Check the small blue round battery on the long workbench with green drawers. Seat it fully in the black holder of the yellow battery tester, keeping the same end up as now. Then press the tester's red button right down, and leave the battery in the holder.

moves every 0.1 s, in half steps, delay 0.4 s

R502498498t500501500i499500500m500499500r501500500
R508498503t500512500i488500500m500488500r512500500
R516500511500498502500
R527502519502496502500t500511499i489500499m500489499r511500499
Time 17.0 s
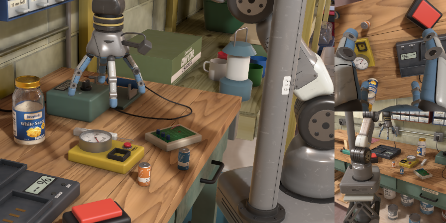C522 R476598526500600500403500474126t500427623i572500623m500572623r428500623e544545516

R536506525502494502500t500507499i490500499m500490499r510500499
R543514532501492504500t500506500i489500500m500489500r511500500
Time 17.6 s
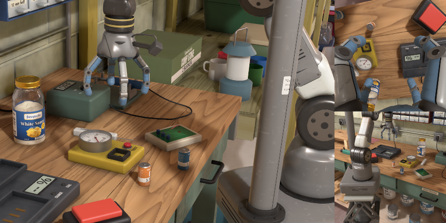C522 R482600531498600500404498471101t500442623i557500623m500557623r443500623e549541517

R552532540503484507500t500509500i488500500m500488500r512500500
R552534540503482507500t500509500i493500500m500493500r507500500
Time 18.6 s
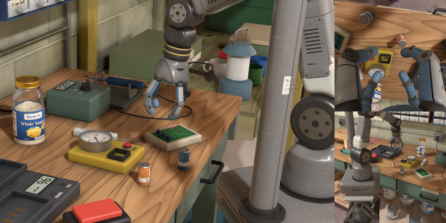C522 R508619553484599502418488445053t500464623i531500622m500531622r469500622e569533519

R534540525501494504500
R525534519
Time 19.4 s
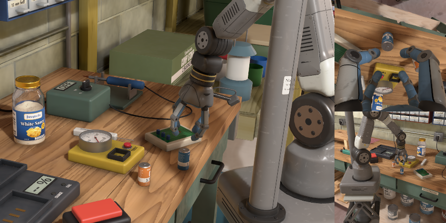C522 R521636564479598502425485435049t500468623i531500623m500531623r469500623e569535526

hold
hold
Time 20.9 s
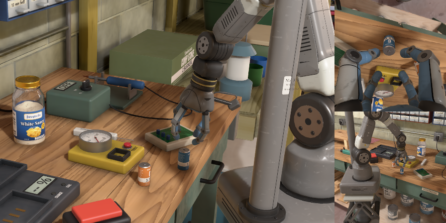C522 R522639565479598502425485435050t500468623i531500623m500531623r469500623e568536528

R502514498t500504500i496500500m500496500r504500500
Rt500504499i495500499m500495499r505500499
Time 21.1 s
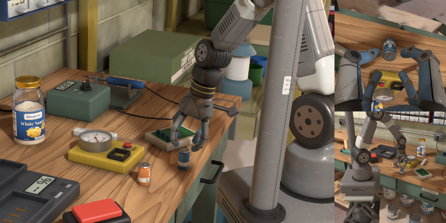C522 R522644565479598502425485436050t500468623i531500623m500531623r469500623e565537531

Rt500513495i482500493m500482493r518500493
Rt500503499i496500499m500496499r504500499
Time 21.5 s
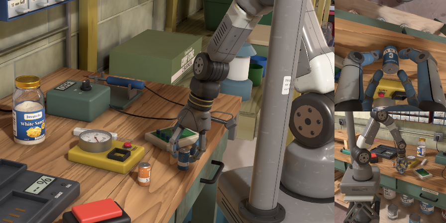C522 R521651566480598502425485436040t500474623i527500623m500527623r473500623e561540535

Rt500512494i482500491m500482491r518500491
Rt500520488i471500481m500471481r529500481
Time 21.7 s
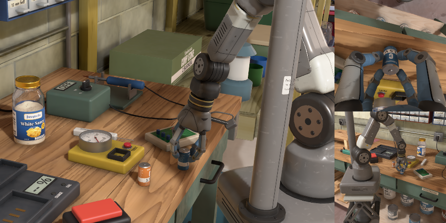C522 R522651566479598502425485436032t500478622i523500622m500523622r477500622e561540535

Rt500522486i469500478m500469478r531500478
Rt500521487
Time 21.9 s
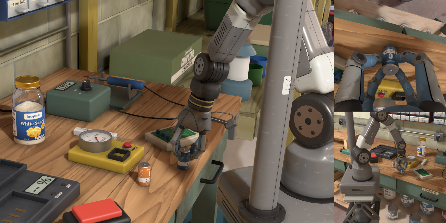C522 R522651566479598502425486436025t500481621i519500621m500519621r481500620e561540535

Rm500471479
hold
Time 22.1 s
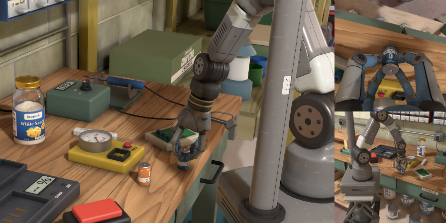C522 R521651566479598502425486436023t500481621i518500621m500518620r482500620e561540535

hold
R500480498
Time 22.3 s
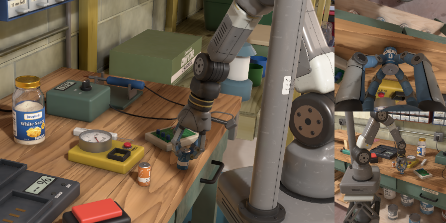C522 R522651566479598502425485436021t500482620i517500620m500517620r483500620e561540535

R498462498
R486442497500500498500
R470430497498500498500
R448432495499500496500
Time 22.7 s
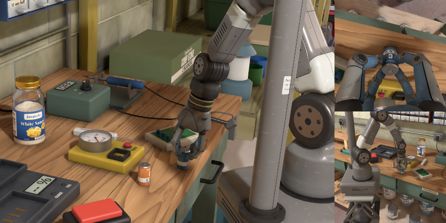C522 R521651566479598502425485436021t500483620i517500620m500517620r483500620e561540535

R430444493499500496500
R416462491499498496500
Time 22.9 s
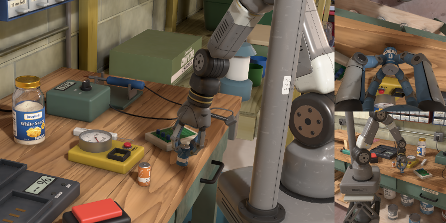C522 R521647566479598502425485436021t500483620i517500620m500517620r483500620e563539533

R408476489499498496500
R410492490501500496500
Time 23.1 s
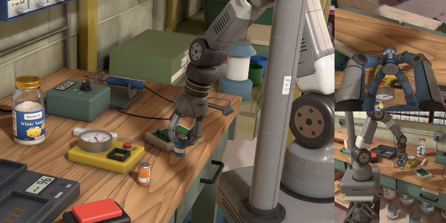C522 R518640565480598502425486436021t500483620i517500620m500517620r483500620e564537530

R414502490
R428512493
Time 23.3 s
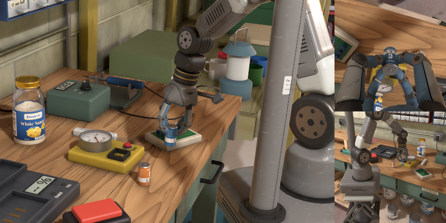C522 R510634565482598501424487436021t500483620i517500620m500517620r483500620e563537528

R446518494
R468520496
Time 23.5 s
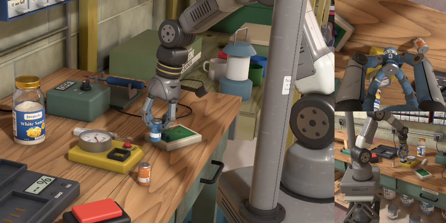C522 R500632564484599501425489435021t500483620i517500620m500517620r483500620e557540529

R486518497
R496510497
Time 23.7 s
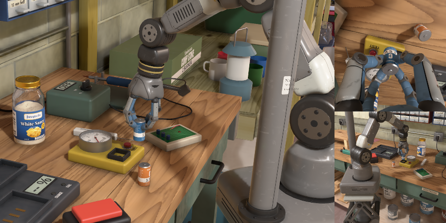C522 R491632563486599501424490436021t500483620i517500620m500517620r483500620e551544530

hold
hold
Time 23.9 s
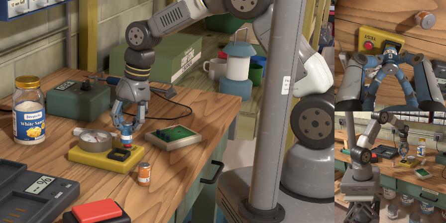C522 R484634562486599501424490436021t500483620i517500620m500517620r483500620e546547531

hold
R502500498
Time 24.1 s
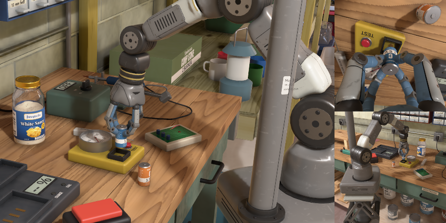C522 R482637562485599501424490436021t500483620i517500620m500517620r483500620e544549532

R502502498
R502504498
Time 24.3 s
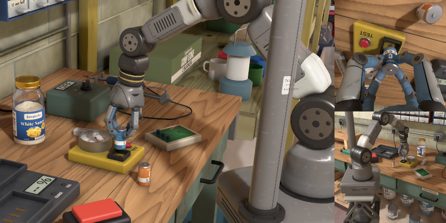C522 R482637562485599501424489436021t500483620i517500620m500517620r483500620e544549532

R500506500
R500506500
R502504498500500502500
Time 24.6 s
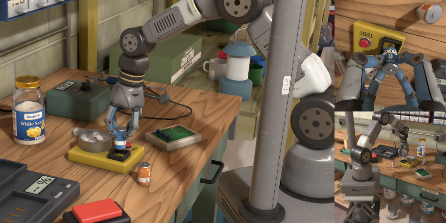C522 R482638562485599501424489436021t500483620i517500620m500517620r483500620e544549532

R505506497
R504508499
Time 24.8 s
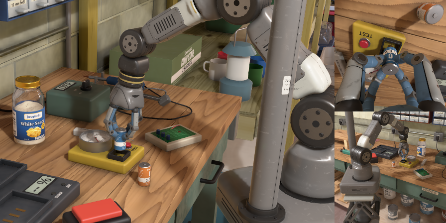C522 R482638562485599501424489436021t500483620i517500620m500517620r483500620e543549532

R502508498
R502508498
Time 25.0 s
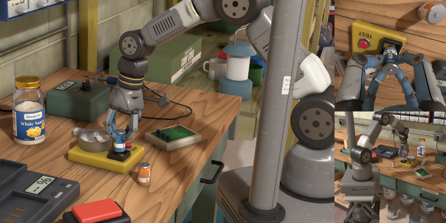C522 R481639562485599501424489436021t500483620i517500620m500517620r483500620e543550532

R502508498
R502508498
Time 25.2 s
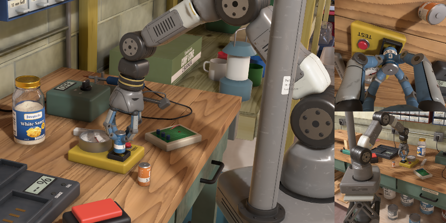C522 R482640562484599501424489436021t500483620i517500620m500517620r483500620e543550533

R502508498
R502508498
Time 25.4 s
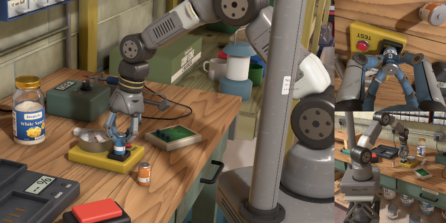C522 R482641562484599501424489436021t500483620i517500620m500517620r483500620e543550533

R504510499
R504514499
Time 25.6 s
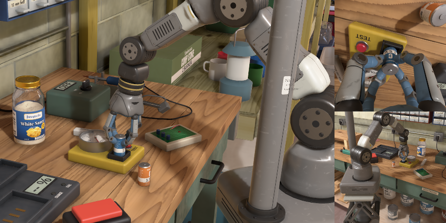C522 R482643562484599501424489436021t500483620i517500620m500517620r483500620e542551533

R504518499
R504522499
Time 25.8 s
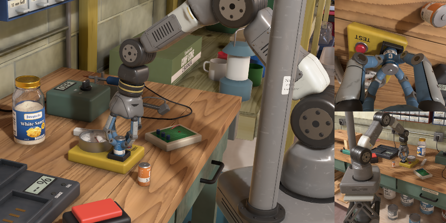C522 R481644562484599501424489436021t500483620i517500620m500517620r483500620e542551533

R504526499
R504532499
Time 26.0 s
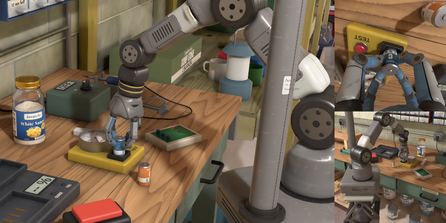C522 R481644562484599501424488436021t500483620i517500620m500517620r483500620e542552533

R500498500
R502498500498500498500
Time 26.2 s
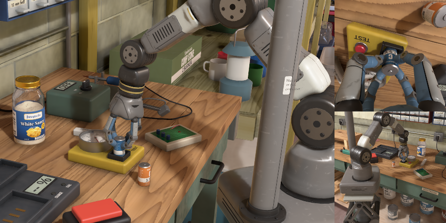C522 R481644562483599502424488436021t500483620i517500620m500517620r483500620e541552533

hold
hold
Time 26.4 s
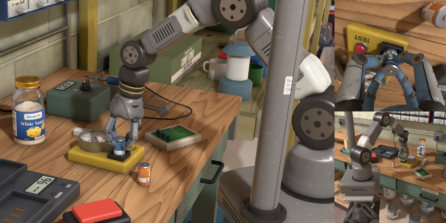C522 R481644562483599502424488436021t500483620i517500619m500517620r483500620e541552533

hold
hold
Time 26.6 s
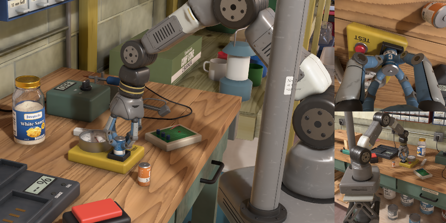C522 R482644562484599501424489436021t500483620i517500620m500517620r483500620e541552533

R502498500
hold
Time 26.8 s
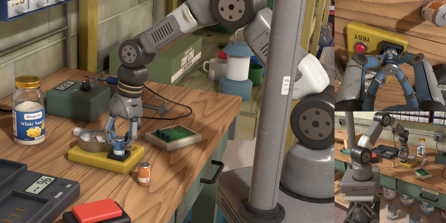C522 R481644562484599501424489436021t500483620i517500620m500517620r483500620e542552533

hold
R502498498
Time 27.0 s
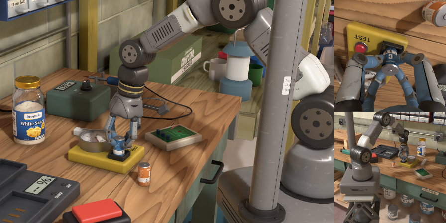C522 R481644562484599501424489436021t500483620i517500620m500517620r483500620e542552533

hold
hold
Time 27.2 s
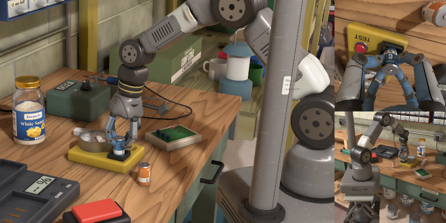C522 R481644562484599501424489436021t500483620i517500620m500517620r483500620e542552533

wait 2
Rt500518490i474500483m500474484r526500484
Rt500508496i488500494m500488494r512500494
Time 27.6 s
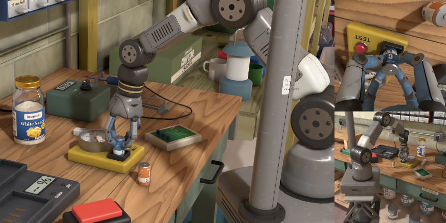C522 R481644562484599501424489436021t500483620i517500620m500517620r483500620e542552533

Rt500499500i501500500m500501500r499500500
Rt500497500i502500500m500502500r498500500
Rt500496500i503500500m500503500r497500500
hold
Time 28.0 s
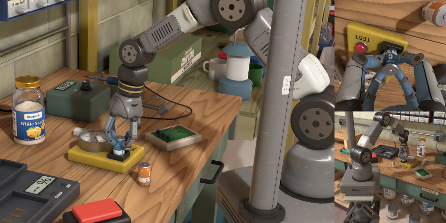C522 R481644562484599501424489436021t500483620i517500620m500517620r483500620e542552533

Ri502500500m500502500r498500500
Ri502500500m500502500r497500500
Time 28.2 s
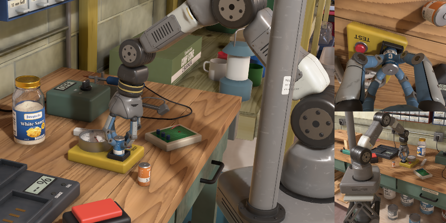C522 R481644562484599501424489436023t500482620i518500620m500518620r482500620e542552533

Rt500497502i505500502m500505502r495500502
Rt500495502i506500502m500506502r495500502
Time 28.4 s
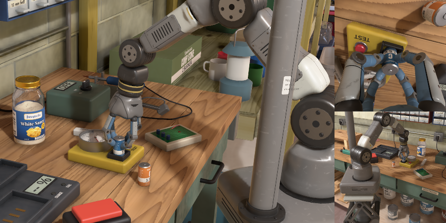C522 R481644562484599501424489436027t500480620i520500620m500520620r480500620e542552533

Rt500495502m500506502r495500502
Rt500496501i504500501
Rr497500501
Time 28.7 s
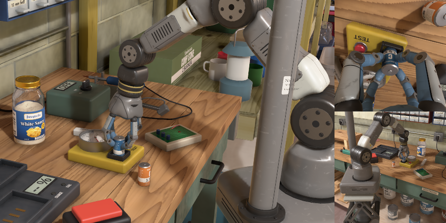C522 R481644562484599501424489436030t500478620i521500620m500521620r479500620e541552533

R502496498i502500501
R504488499m500501501
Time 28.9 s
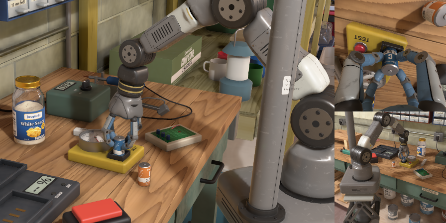C522 R481644562484599501424489436035t500476622i524500622m500524622r476500622e541552533

R507476497
R509458498
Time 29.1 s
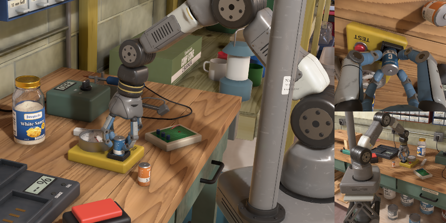C522 R481644562484599501424489436042t500472623i527500622m500527622r473500623e541552533

R508444499t500503500i497500500m500496500r504500500
R507440507498500500500t500504500i495500500m500494500r505500500
R509442516496500497500r505500500
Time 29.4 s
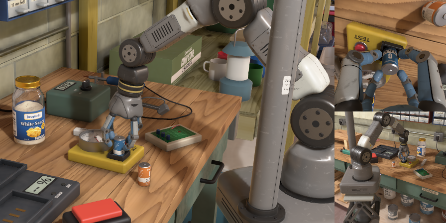C522 R481643562484599501424489436043t500472623i528500623m500528623r472500623e542551533

R511458528496500497500t500504500i495500500m500495500r505500500
R515482541496500497500t500504500i495500500m500494500r505500500
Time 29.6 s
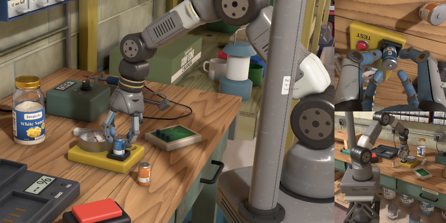C522 R482639562484599501424489436043t500472623i529500623m500528623r472500623e544550532

R514512543496498499500t500504500i495500500m500494500r505500500
R511536539494498499500t500504500i495500500m500494500r505500500
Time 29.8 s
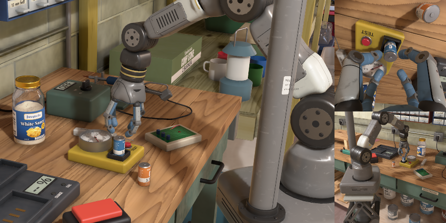C522 R482633563484599501424488436039t500474623i527500623m500526623r474500623e546548532

R507550528t500504501i495500500m500494500r505500500
R507556520496500497500t500504501i495500500m500494500r505500500
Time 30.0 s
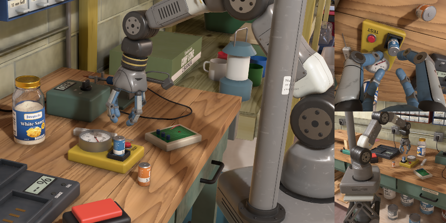C522 R483628566485599499424488436034t500476623i524500623m500523623r477500623e547547533

R506552509t500505500i495500500m500494500r505500500
R505548505t500506500i495500500m500494500r506500500
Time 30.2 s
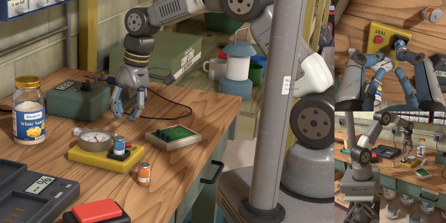C522 R485629570486599498424488436028t500479623i521500623m500520624r479500623e546549536

R504536501t500506500i495500500m500494500r506500500
R502526500t500505500i495500500m500494500r506500500
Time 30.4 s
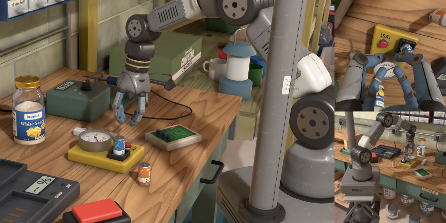C522 R485635574486599495425487436023t500481623i519500623m500517624r482500623e544552539

R502512498t500506500i494500500m500493500r506500500
R502502498t500506499i494500499m500494499r506500499
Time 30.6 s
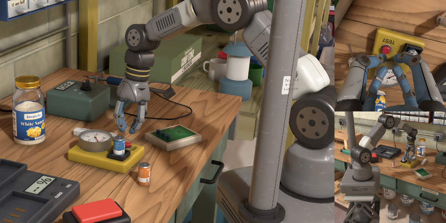C522 R486641575488599494425487436017t500483624i516500623m500514624r485500623e543555541

Rt500506500i494500500r507500500
Rt500506500i494500500r506500499
